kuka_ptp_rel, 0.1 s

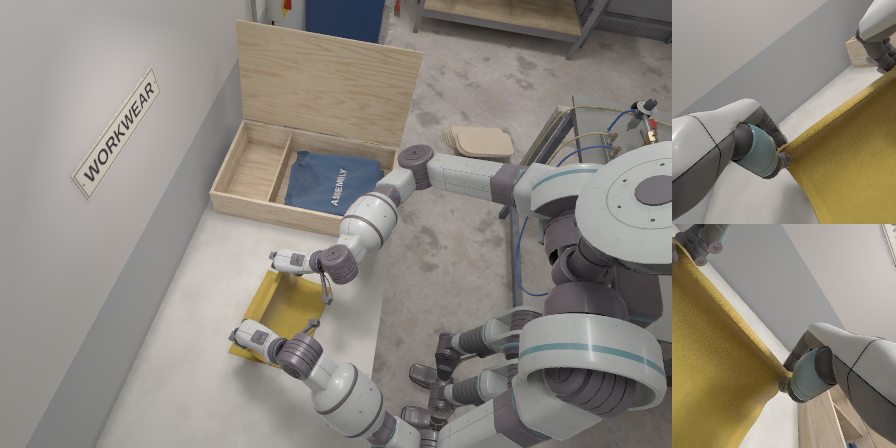R joints 67 27 -79 106 6 -89 63, 708 -11 977, 30 -29 -91, 95 12 27, 0, tips 19 52 151, 25 70 154, 5 67 154. L joints 26 21 -8 110 19 -70 8, 718 238 975, 26 -3 -96, -96 14 -26, 0, tips 22 -52 151, 29 -70 154, 6 -66 152. Torso joints 559. Base. Camera 459 533 2146, 10 -54 -84, -96 -28 6

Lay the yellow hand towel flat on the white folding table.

R: PTP_REL {A1 0.20, A2 -0.71, A3 -0.03, A4 -2.15, A5 1.48, A6 0.59, A7 -0.84}
L: PTP_REL {A1 1.06, A2 0.07, A3 -0.55, A4 -2.19, A5 1.09, A6 -0.20, A7 -0.96}
